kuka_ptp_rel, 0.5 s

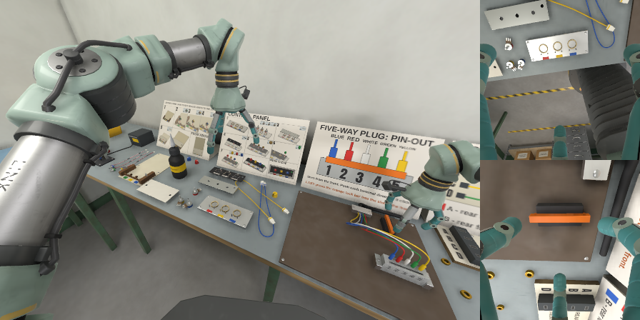R joints 105 61 -112 75 -112 100 -149, 518 -494 55, 0 0 -100, 66 -75 0, 94, tips 0 -55 147, 48 27 147, -48 27 147. L joints 122 9 -107 54 -101 124 -90, 576 81 295, 0 0 -100, 0 -100 0, 142, tips 0 82 147, 71 -41 147, -71 -41 147. Torso joints 269. Base. Camera 115 5 518, 84 8 -54, 9 -100 0

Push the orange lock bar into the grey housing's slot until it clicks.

R: PTP_REL {A1 -1.61, A2 0.20, A3 0.29, A4 -0.05, A5 0.29, A6 -1.70, A7 0.60}
R: GRIP(94.0)
